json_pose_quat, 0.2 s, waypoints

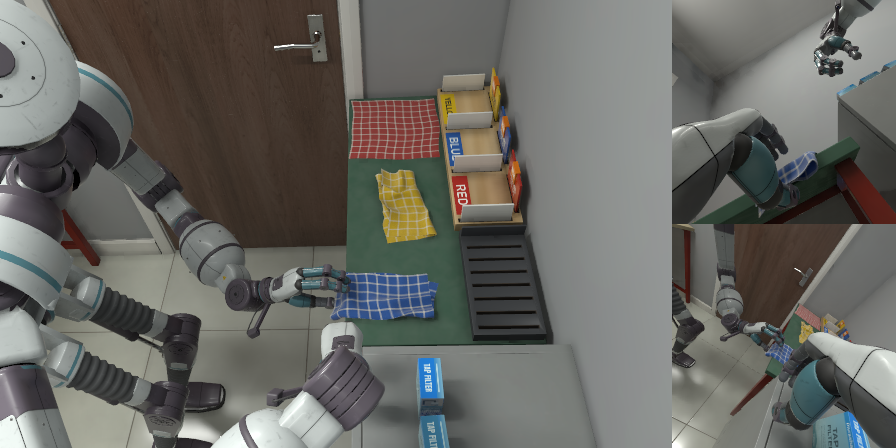R 613 -240 190, 1 0 -100, 0 100 0, 36, tips 21 30 153, 30 86 154, 6 86 155. L 584 36 4, 98 -8 -20, -20 1 -98, 54, tips 22 -19 154, 30 -95 155, 6 -93 155. Base. Camera 689 -649 1125, -8 62 -78, 100 3 -8
{"right": {"position": [0.613, -0.240, 0.190], "rotation": [0.003, 0.001, 1.000, 0.000], "gripper": 0.036, "thumb": [0.021, 0.030, 0.153], "index": [0.030, 0.086, 0.154], "middle": [0.006, 0.086, 0.155]}, "left": {"position": [0.584, 0.036, 0.004], "rotation": [0.428, -0.525, 0.569, -0.467], "gripper": 0.054, "thumb": [0.022, -0.019, 0.154], "index": [0.030, -0.095, 0.155], "middle": [0.006, -0.093, 0.155]}, "base": [0.000, 0.000, 0.000]}

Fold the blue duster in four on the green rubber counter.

{"right": {"position": [0.613, -0.241, 0.191], "rotation": [0.003, 0.001, 1.000, 0.001], "gripper": 0.037}, "left": {"position": [0.583, 0.036, 0.004], "rotation": [0.425, -0.523, 0.572, -0.467], "gripper": 0.045, "thumb": [0.022, -0.023, 0.154], "index": [0.030, -0.091, 0.155], "middle": [0.006, -0.091, 0.155]}}
